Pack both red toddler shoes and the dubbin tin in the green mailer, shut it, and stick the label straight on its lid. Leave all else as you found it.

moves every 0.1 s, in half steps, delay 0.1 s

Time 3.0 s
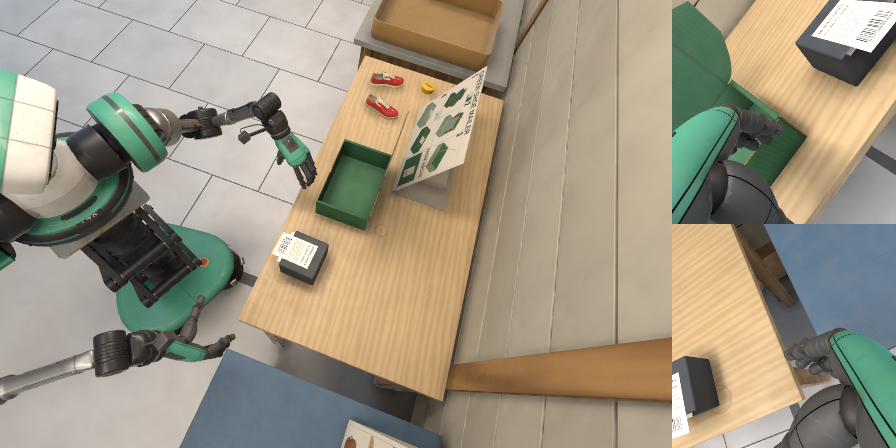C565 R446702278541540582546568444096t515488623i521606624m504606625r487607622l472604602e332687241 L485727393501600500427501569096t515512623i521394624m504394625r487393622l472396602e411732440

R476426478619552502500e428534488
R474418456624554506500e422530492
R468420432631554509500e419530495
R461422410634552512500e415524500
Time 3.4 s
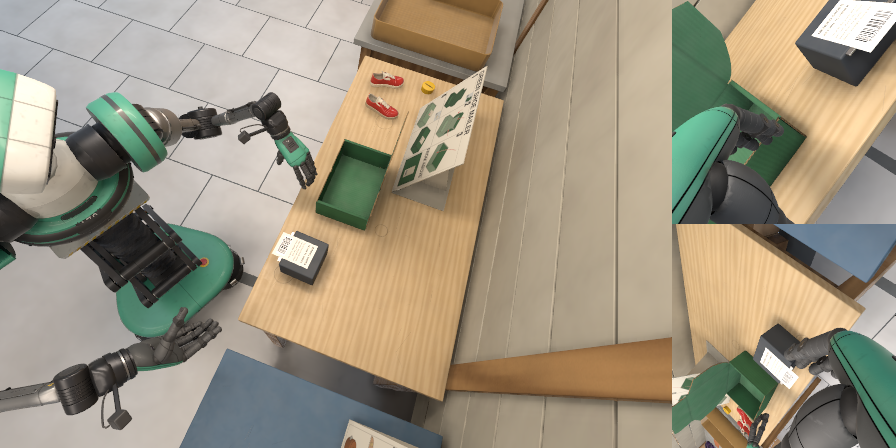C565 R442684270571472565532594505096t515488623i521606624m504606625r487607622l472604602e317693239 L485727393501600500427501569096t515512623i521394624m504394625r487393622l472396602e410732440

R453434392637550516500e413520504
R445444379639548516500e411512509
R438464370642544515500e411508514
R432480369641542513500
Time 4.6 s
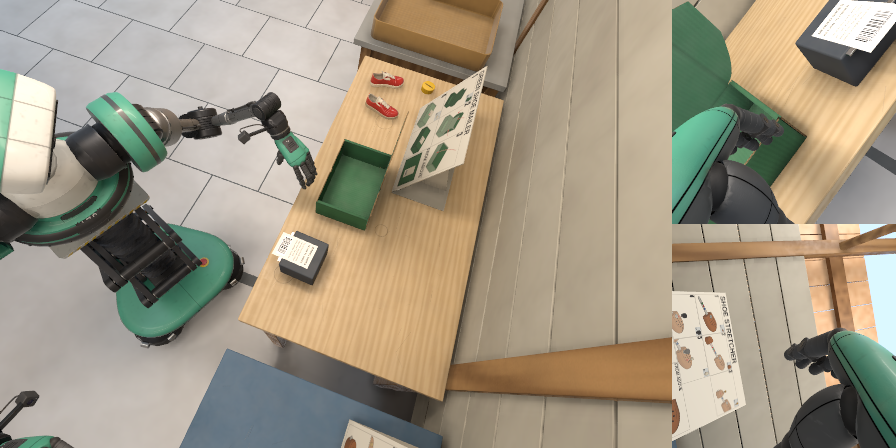C565 R400687205565548440571433523096t515488623i521606624m504606625r487607622l472604602e271686250 L485727393501600500427501569096t515512623i521394624m504394625r487393622l472396602e410732440

R443546487586532498500
R450542496577530499500
R456536503566528499500
R461532507557524502500
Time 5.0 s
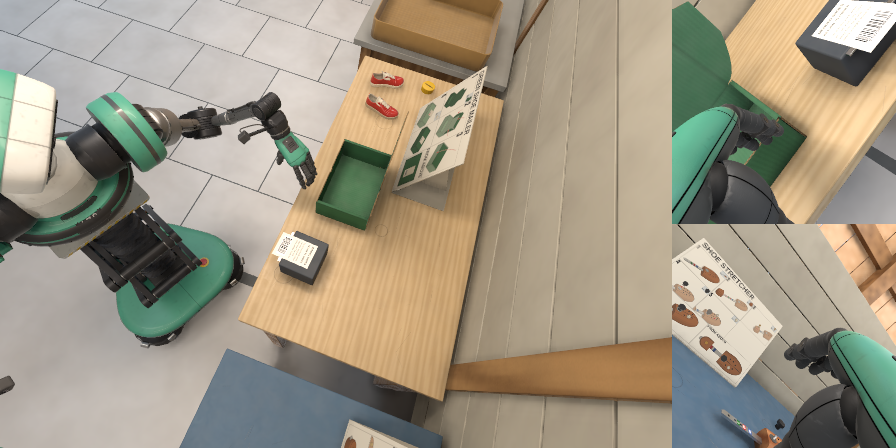C565 R389697204555575463569435469096t515488623i521606624m504606625r487607622l472604602e265679255 L485727393501600500427501569096t515512623i521394624m504394625r487393622l472396602e410732440

R467528507546522502500
R476522508538518502500e492478510
R482516508527514502500e493480508
R489510507516508502500e496486505
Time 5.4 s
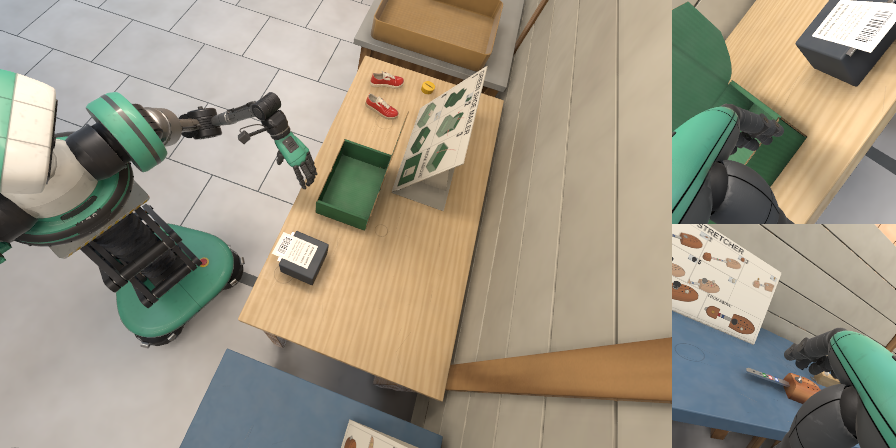C565 R383702206550584479564448443096t515488623i521606624m504606625r487607622l472604602e263674257 L485727393501600500427501569096t515512623i521394624m504394625r487393622l472396602e410731440

R495504502506504500500
hold
R500498500500500500500
hold
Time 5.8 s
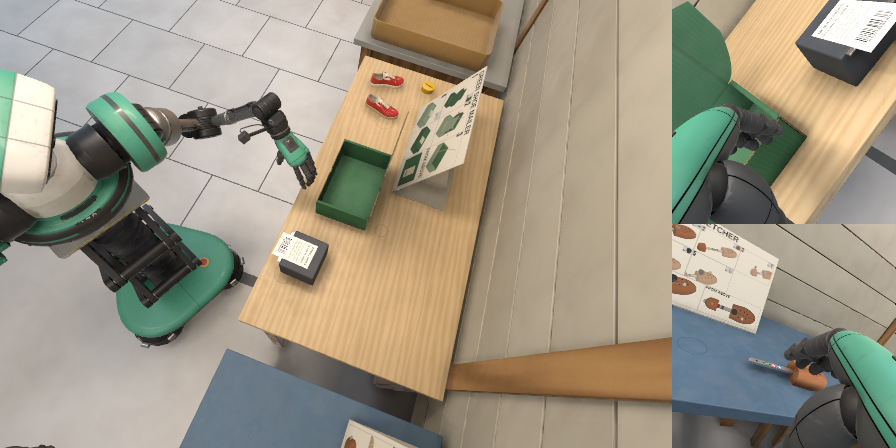C565 R383703206550585481563450440096t515488623i521606624m504606625r487607622l472604602e263673257 L485727393501600500427501569096t515512623i521394624m504394625r487393622l472396602e410731440

hold
R500500500 L500478500t500495501i500505501m500506500r500506500l500504502
L500458500t500489501i500511501m500511500r500511500l500508504
L500450500t500489501i500512501m500512500r500512500
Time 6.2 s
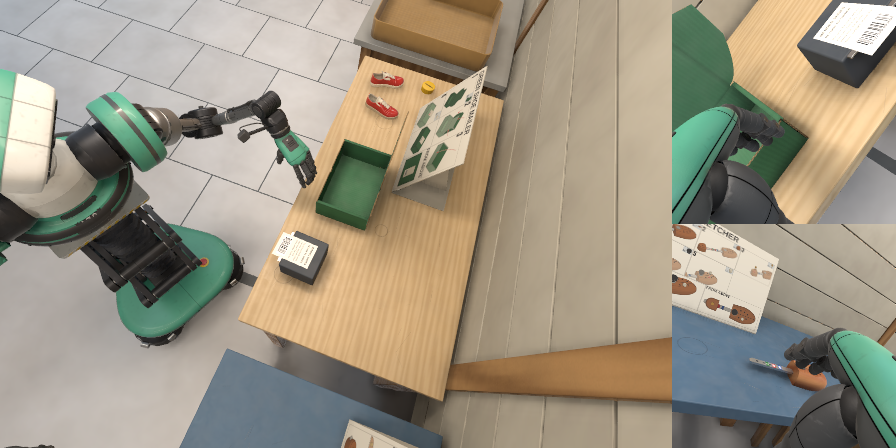C565 R383703207550585481563450440096t515488623i521606624m504606625r487607622l472604602e263674257 L485723393501600500427501569092t515507624i521400625m504400625r488399622l472400604e413730441

L500456500t500495501i500503500m500499500r500506500
L500472500t500489501i500504501m500502500r500506500l501505502
Lt500498500i500502500m500503500r500502500
Lt500499499i500503500m500505500r500503500
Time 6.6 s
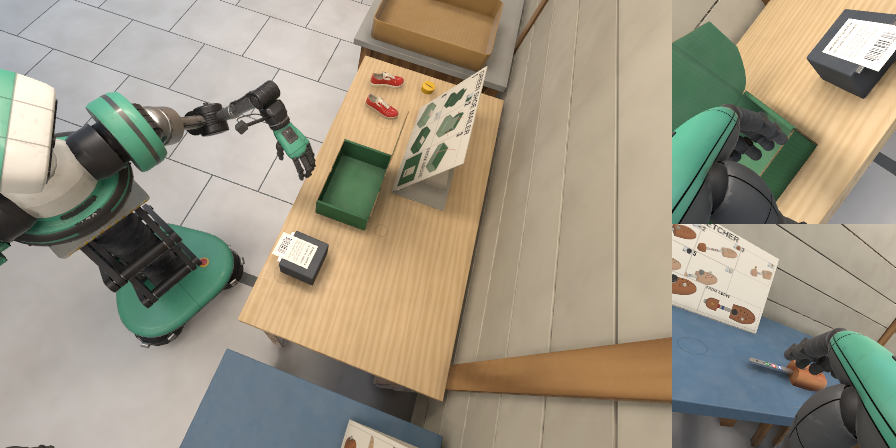C565 R383703206550585481563450440096t515488623i521606624m504606625r487607622l472604602e263674257 L485717393501600500427501569077t515497625i521407626m504403625r488407622l472405607e417727441

Lt500501499i500502499m500505500l500501501
Lt500493500i500502500m500502500
Lt501480500i500509501m500506500
Lt500501500i500501500m500501500 B501505501
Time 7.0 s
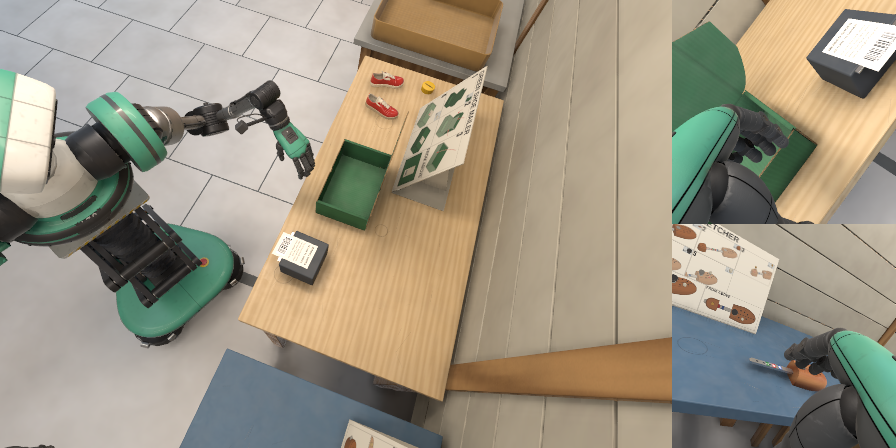C565 R383703207550585481563450440096t515488623i521606624m504606625r487607622l472604602e263674257 L485717393501600500427501569069t515494625i521410626m504409625r488409622l472407608e417727441

Li500498500 B502512504
B503521507
B503530510
L504502506 B504538512
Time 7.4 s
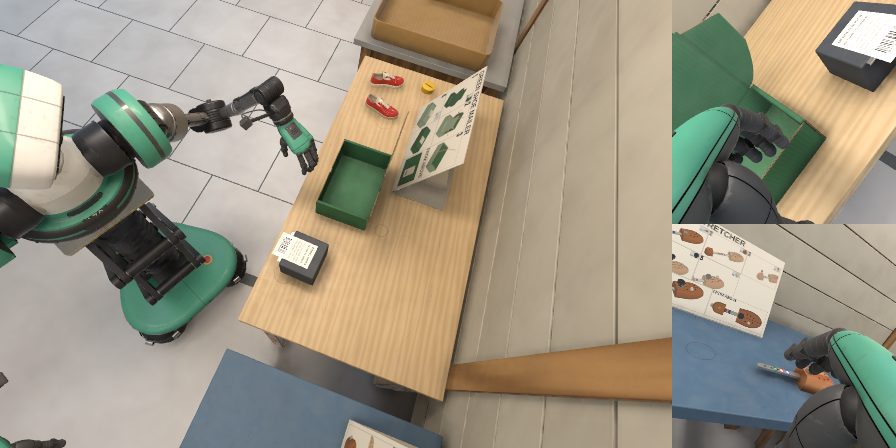C565 R391703212550585482564450441096t515488623i521606624m504606625r487607622l472604602e271674261 L490717400501600500426501567072t515496625i521410626m504410625r488409622l472407608e421727447

B505545514
B506550515
B506556517
B507561519
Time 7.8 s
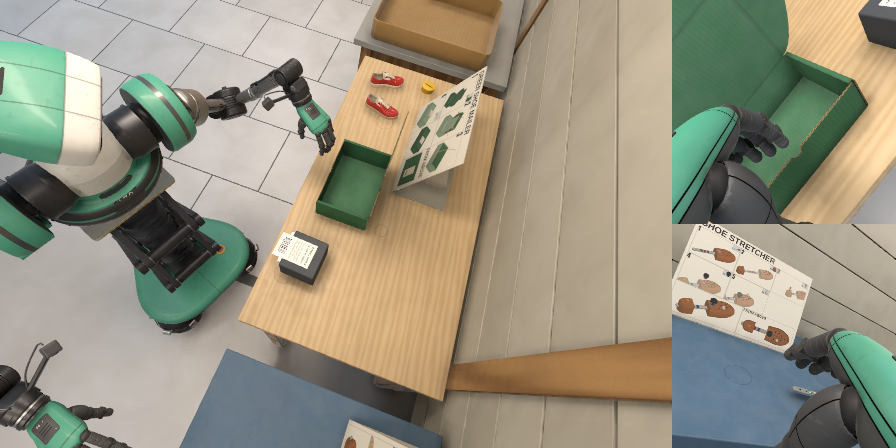C565 R414703228551585484566450444096t515488623i521606624m504606625r487607622l472604602e291674272 L504717421501600500423501564072t515497624i521410626m504410625r488409622l472407608e433727464

B507565521
B507567521
B507568522
B508569522
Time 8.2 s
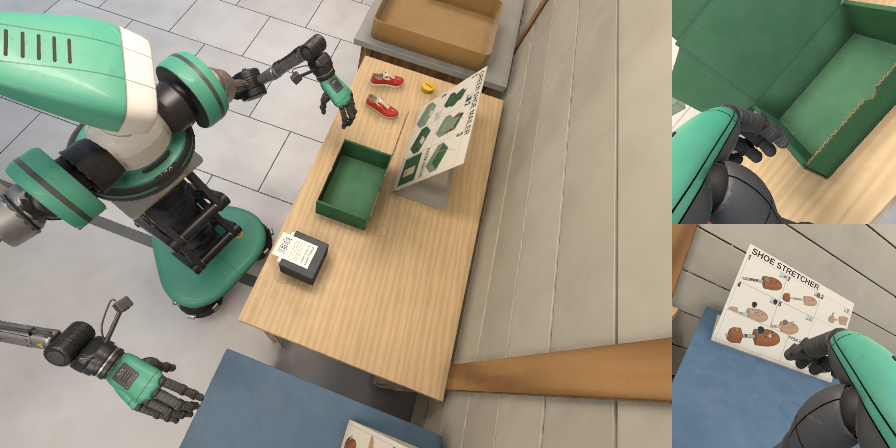C565 R439703248551585487569450448096t515488623i521606624m504606625r487607622l472604602e311674283 L520717445501600500420501560072t515497624i521410626m504410625r488409622l472407608e444727482

B508568521
B507566520
B507563520
B507559519
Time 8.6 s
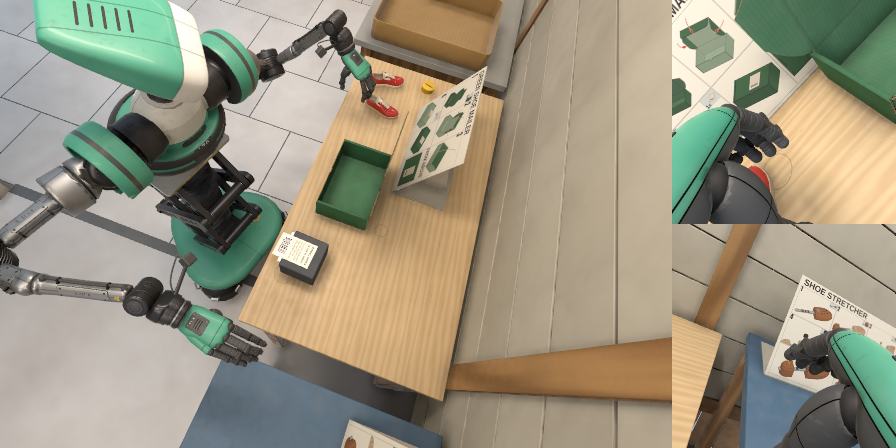C565 R471703276552585490573450453096t515488623i521606624m504606625r487607622l472604602e343674304 L537717478501600500416501554072t515497624i521410626m504410625r488409622l472407608e461727513

B506554517
B505548515
B505541513
B504534511
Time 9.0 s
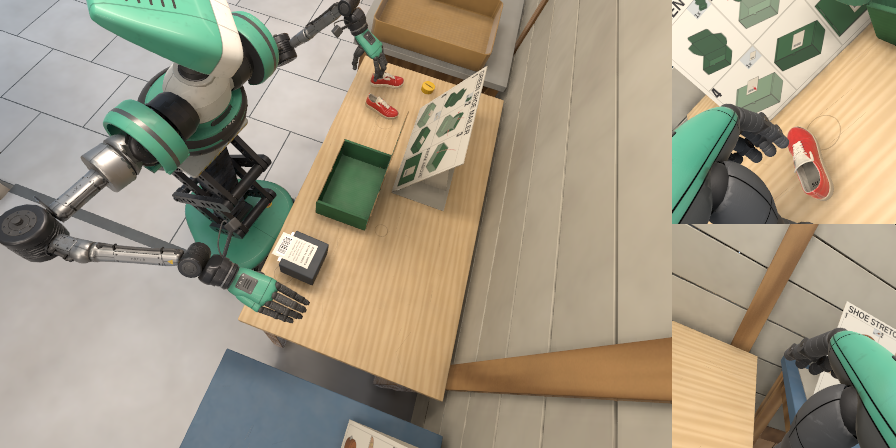C565 R490703296553585493575450456096t515488623i521606624m504606625r487607622l472604602e362674318 L548717501501600500414501550072t515497624i521410626m504410625r488409622l472407608e470727531

B503526508
B502518506
B502509503
hold
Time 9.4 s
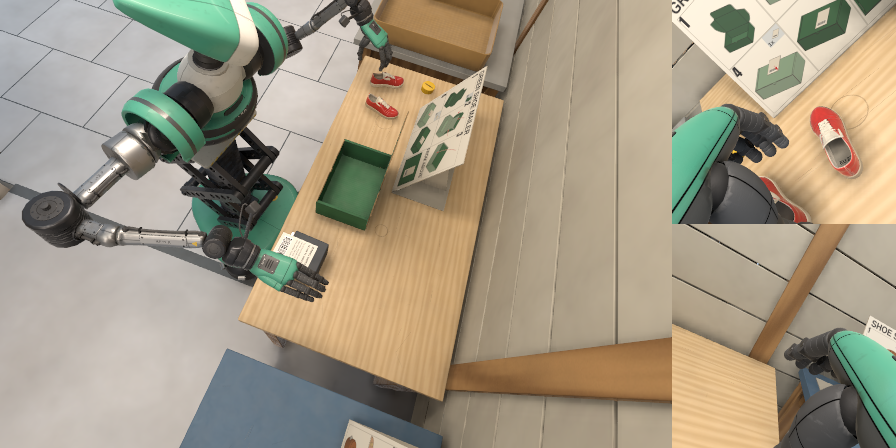C565 R498703304553585494575450457096t515488623i521606624m504606625r487607622l472604602e369674323 L551717510501600500413501549072t515497624i521410626m504410625r488409622l472407608e473727539

hold
hold
hold
hold
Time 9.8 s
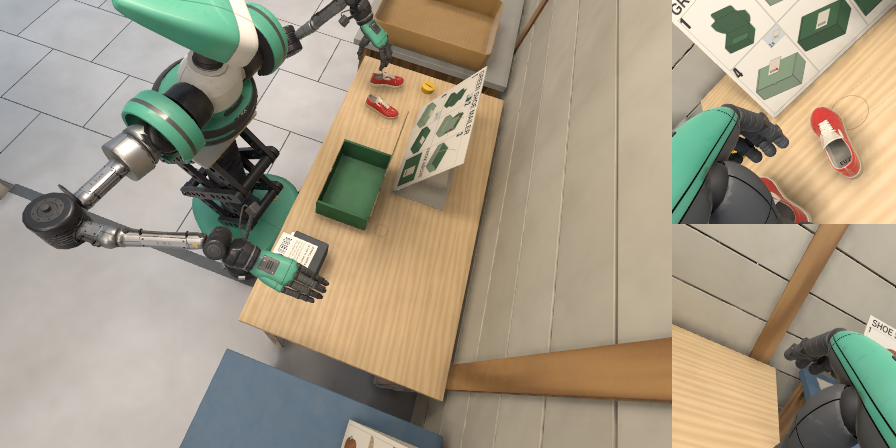C565 R498703303553585494575450457096t515488623i521606624m504606625r487607622l472604602e369674323 L551717509501600500413501549072t515497624i521410626m504410625r488409622l472407608e473727539

hold
hold
L503500499
L524506505500498500500
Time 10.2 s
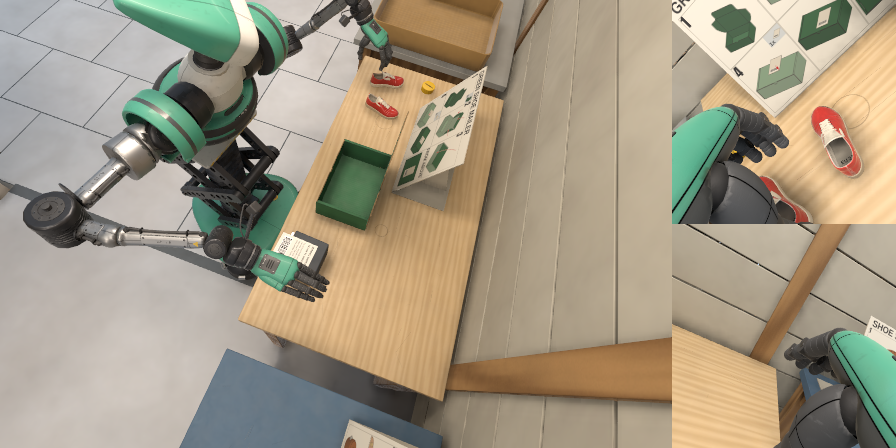C565 R498703303553585494575450457096t515488623i521606624m504606625r487607622l472604602e369674323 L551717509501600500413501549072t515497624i521410626m504410625r488409622l472407608e473727539

L550514510
L578520514500496500500
L596526517500494500500
L604528518500492500500
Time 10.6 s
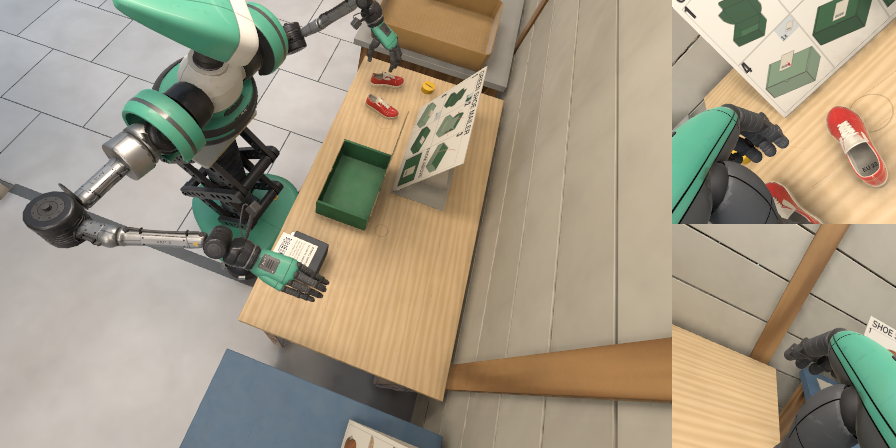C565 R498703303553585494575450457096t515488623i521606624m504606625r487607622l472604602e369674323 L563720512500600500412500547072t515497624i521410626m504410625r488409622l472407608e478724540

L604528518501492498500
L604528518501494498500
L606528519501494498500
L604528518501494498500
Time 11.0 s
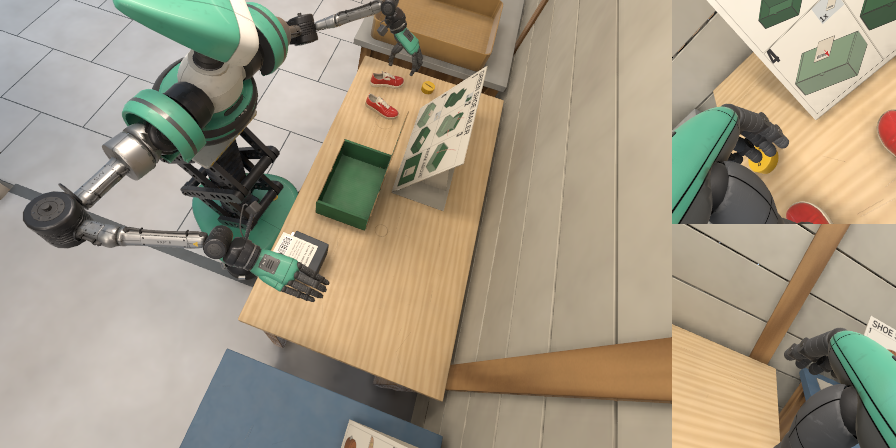C565 R498703303553585494575450457096t515488623i521606624m504606625r487607622l472604602e369674323 L588727516499600500410499543072t515497624i521410626m504410625r488409622l472407608e492712541

L601528517501494498500
L591524515501494498500
L579518517500494496500
L573514515500494496500
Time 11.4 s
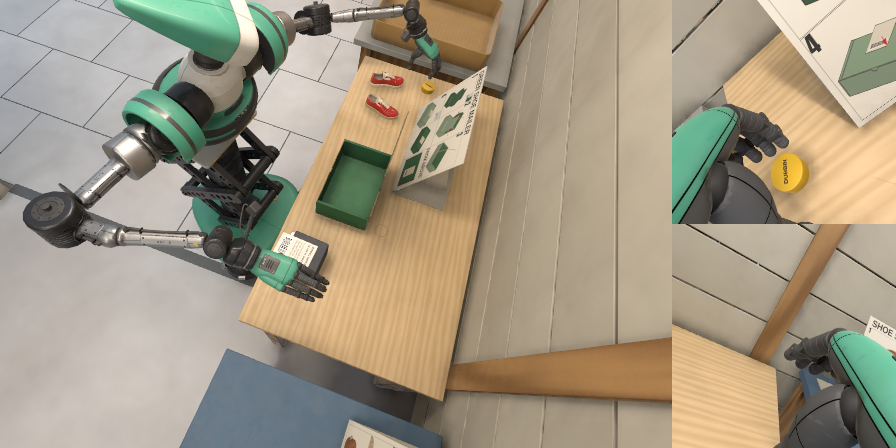C565 R498703303553585494575450457096t515488623i521606624m504606625r487607622l472604602e369674323 L606732519499600500408499539072t515497624i521410626m504410625r488409622l472407608e504702537

L567514510
L560512506501496498500
L538508502
L516502497
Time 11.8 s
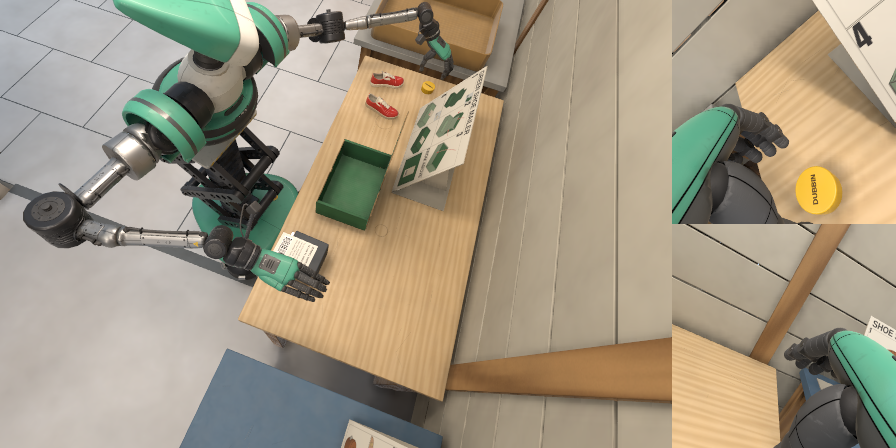C565 R498703303553585494575450457096t515488623i521606624m504606625r487607622l472604602e369674323 L618735522499600500407499536072t515497624i521410626m504410625r488409622l472407608e514701526

hold
hold
hold
hold
L498518499
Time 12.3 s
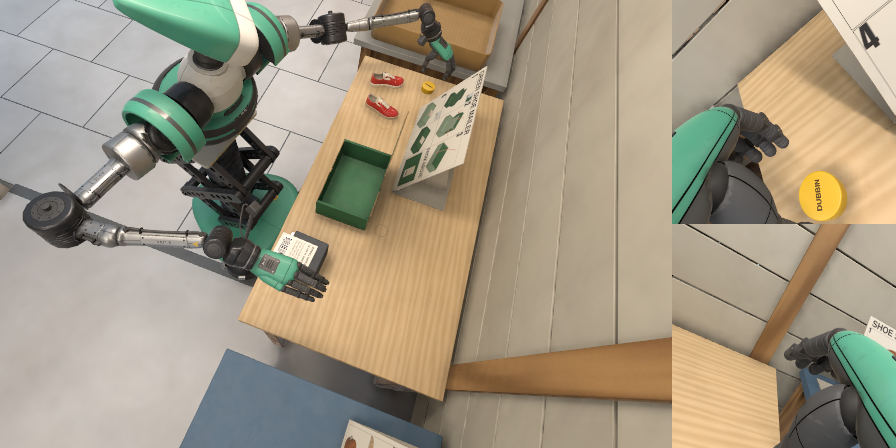C565 R498703303553585494575450457096t515488623i521606624m504606625r487607622l472604602e369674323 L618735521500600500407500536072t515497624i521410626m504410625r488409622l472407608e515701526

L496536499
L496550499
L497550501
L497548501
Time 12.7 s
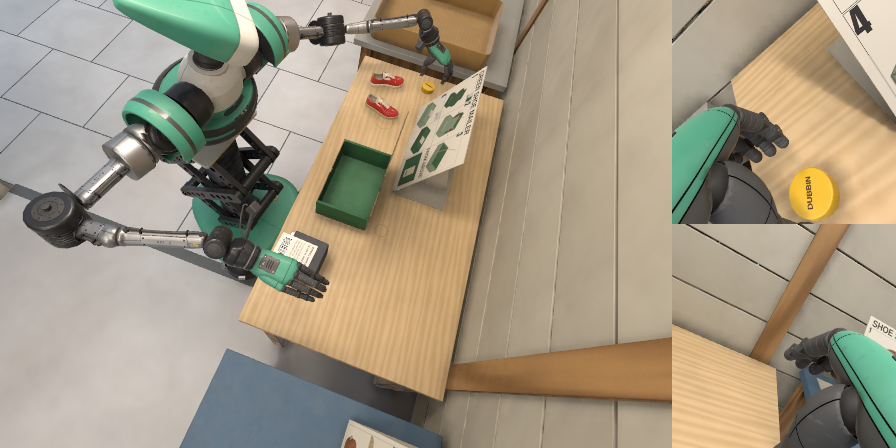C565 R498703303553585494575450457096t515488623i521606624m504606625r487607622l472604602e369674323 L618742521500600500407500536072t515497624i521410626m504410625r488409622l472407608e513705526

L498542499t500497500m500503500r500503500l500501501
L498538499t500492500i500506499m500508500r500508500l500507501
L498532499t500488500i500509499m500512500r500512500l500512501
L500518500t500489500i500510500m500512500r500512500l500510500
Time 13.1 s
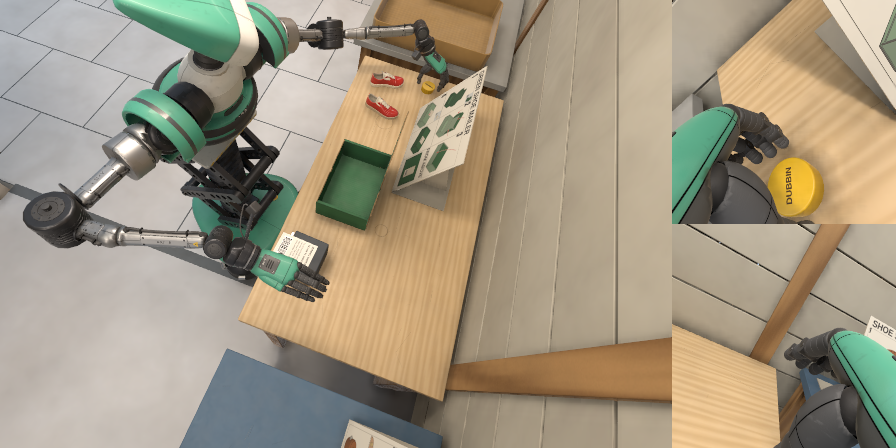C565 R498703303553585494575450457096t515488623i521606624m504606625r487607622l472604602e369674323 L617751521500600500407500536063t515492625i521413625m504415625r488414622l473413610e513708525

L500506500t500491500i500507500m500505500r500505500l500506499
Lt500502500i500505500m500500499r500504500l500501499
Li500505500l500502500
Lt500494499i500503500m500504499r500504500l500504500
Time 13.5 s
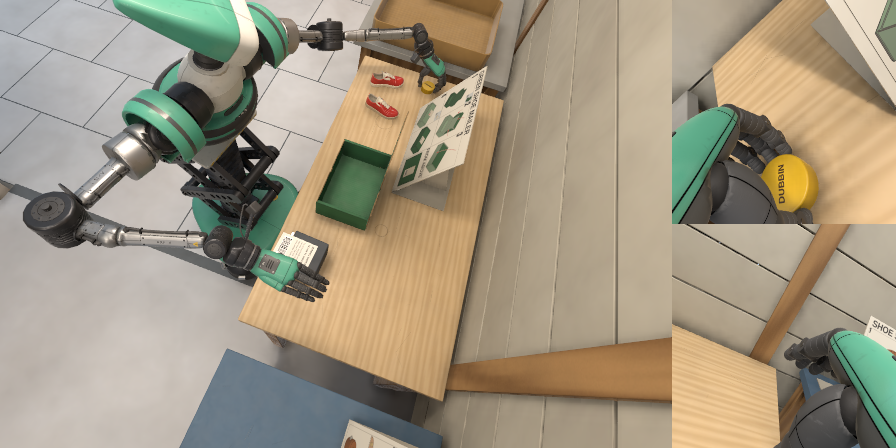C565 R498703303553585494575450457096t515488623i521606624m504606625r487607622l472604602e369674323 L617752521500600500407500536051t515487625i521422625m504421625r488423622l473421609e513708525

Lt501483498i500507499m500506500
Lt501476495i500510498m500507499
Lt501478496i500511498
Lt501477495i499513497m500510498r500503500l500502500
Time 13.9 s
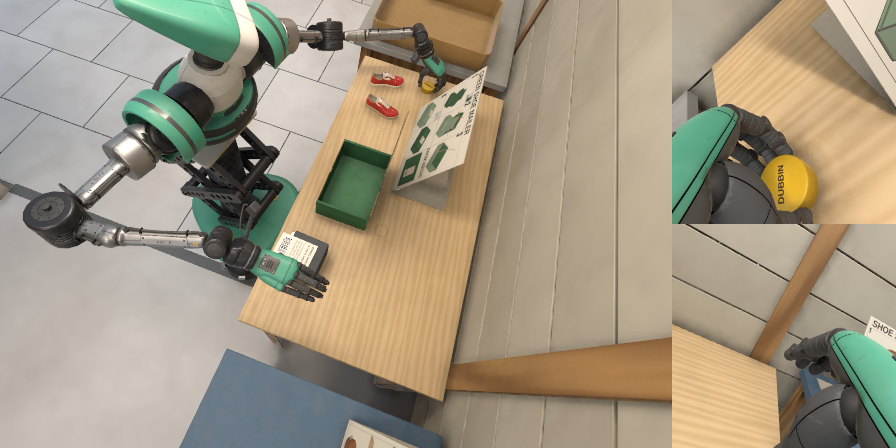C565 R498703303553585494575450457096t515488623i521606624m504606625r487607622l472604602e369674323 L617753521500600500407500536046t516484624i521423625m504422625r488426622l473425609e513708525

Lt501479496i499514498
Li499513498l500502500
Lt501480496i500512498
L500496500t500481497i500511498m501509498
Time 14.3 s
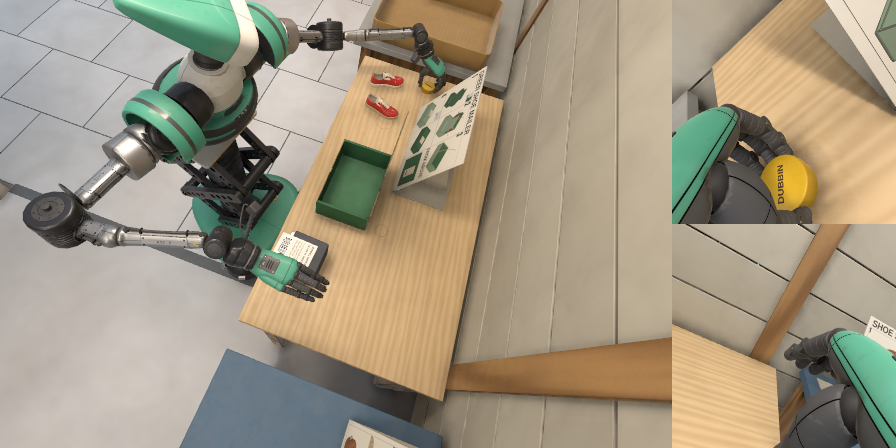C565 R498703303553585494575450457096t515488623i521606624m504606625r487607622l472604602e369674323 L617752521500600500407500536046t516484624i521424625m503422625r488429622l473427609e513708525

L500478500t500482497
L498454499t500483497i499510498
L492438493t500483497m501508498
L484434481t500484498i499509499e488478527
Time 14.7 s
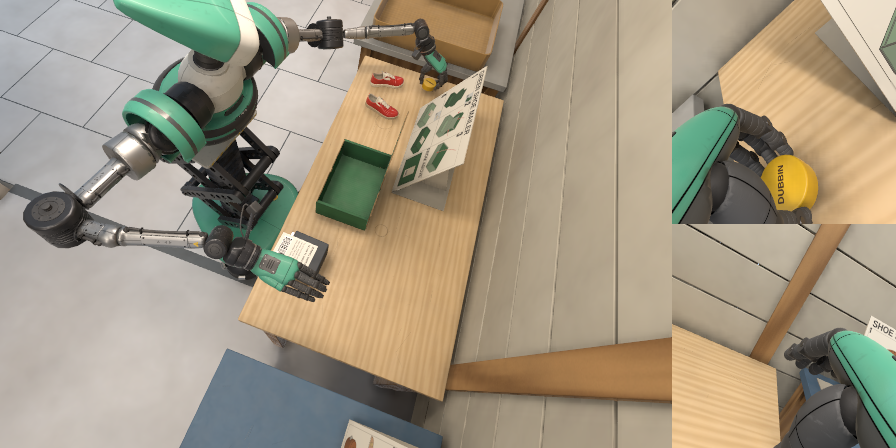C565 R498703303553585494575450457096t515488623i521606624m504606625r487607622l472604602e369674323 L617745521500600500407500536046t515484624i521424625m504422625r488429622l473427609e512706527

L464448459
L445462436
L434476420i499508499m500508499
L430480414t501484498
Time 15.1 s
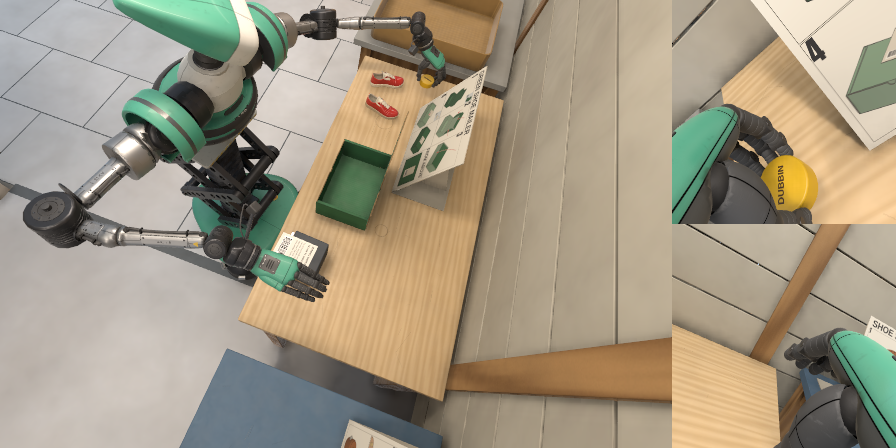C565 R498703303553585494575450457096t515488623i521606624m504606625r487607622l472604602e369673323 L607736509501600501407500536047t515485625i521424625m504422625r488429622l473427609e504702536

L430482414t501485498m500507499
L430482414t501486498
L431482412t500487498i500507499
L431484412
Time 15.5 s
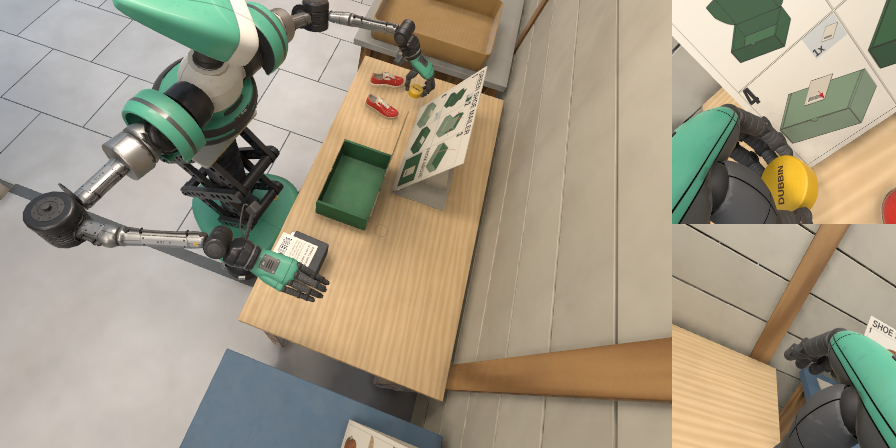C565 R498703303553585494575450457096t515488623i521606624m504606625r487607622l472604602e369673323 L593733490501600501407500536047t515485625i521424626m504423626r488429622l473427609e499700542

L433484413
L434484413t500488498
L435482411
L435484411
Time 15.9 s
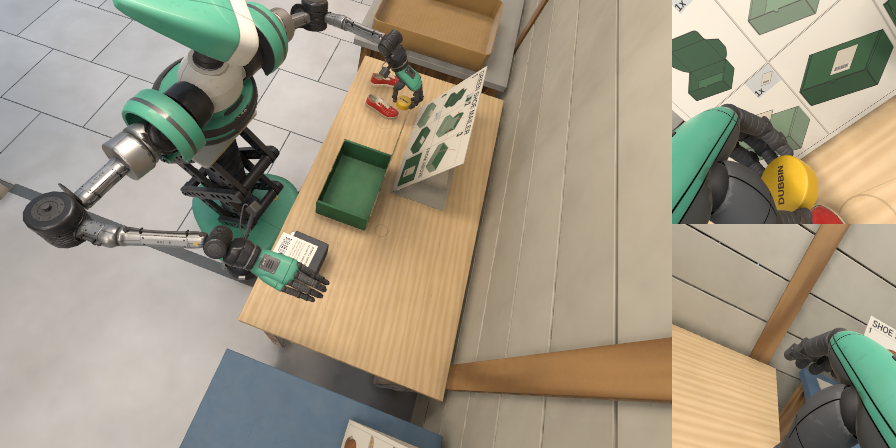C565 R498703303553585494575450457096t515488623i521606624m504606625r487607622l472604602e369673323 L579730472501600501407500536047t515485624i521424626m504423626r488429622l473427609e499699542

L436486409t500486498i499507499m501507498
L437486408
L437486406t500485498
L437488406
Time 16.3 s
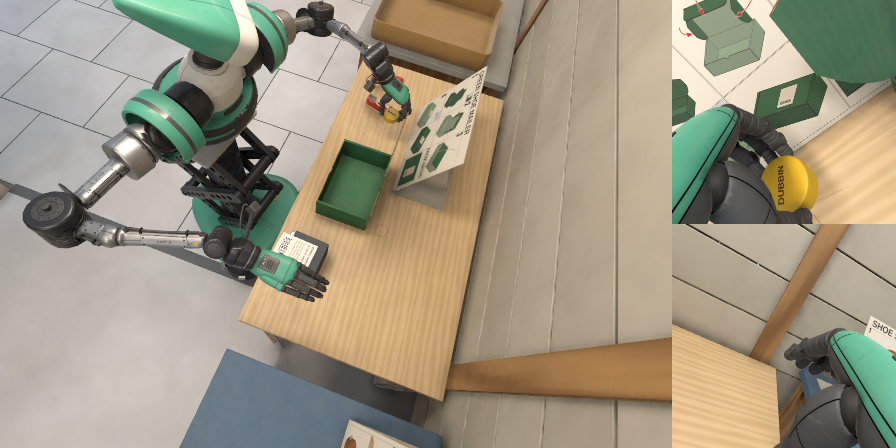C565 R498703303553585494575450457096t515488623i521606624m504606625r487607622l472604602e369673323 L566727453500600501407500536047t515485624i521424625m504423625r488429622l473427609e506704535

L439488406
L440488405499502502500
L442488403
L442490403
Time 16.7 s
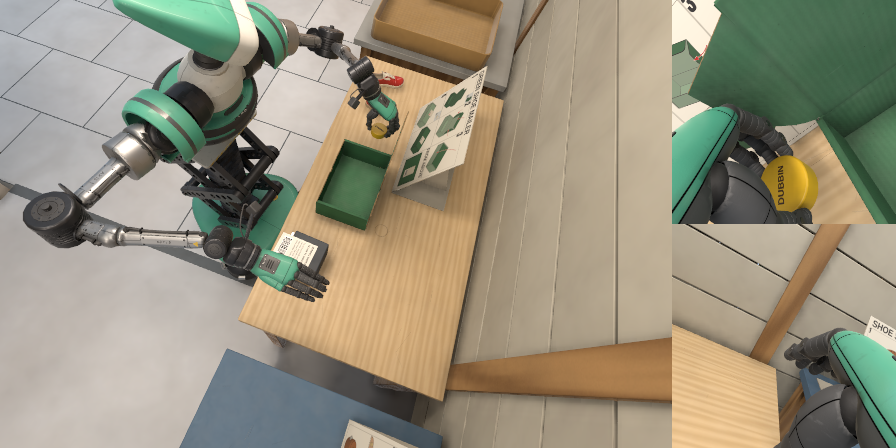C565 R498703303553585494575450457096t515488623i521606624m504606625r487607622l472604602e369673323 L553725433500600500407500536047t515485624i521424625m504423625r488429622l473427609e514714517

L444492404
L447494403
L449494402
L450494400
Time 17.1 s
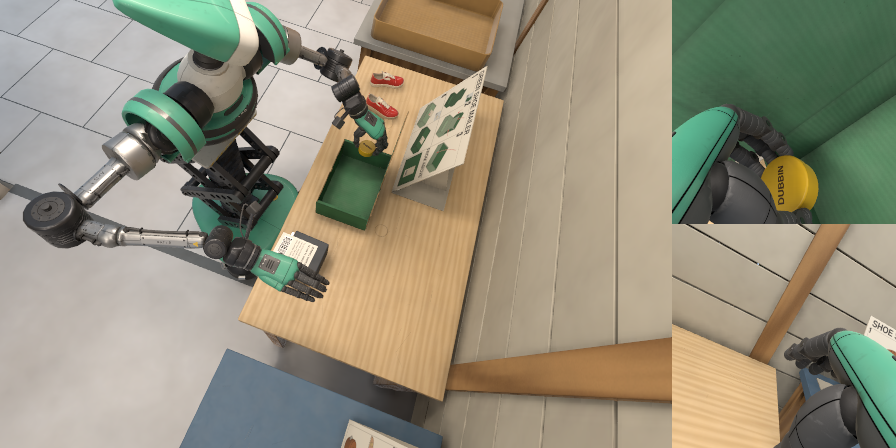C565 R498703303553585494575450457096t515488623i521606624m504606625r487607622l472604602e369673323 L542724413499600500407499536047t515485624i521424625m504423625r488429622l473427609e520719495

L455496398
L458498396499500497500
L460498397e499488401
L463498400e494484408
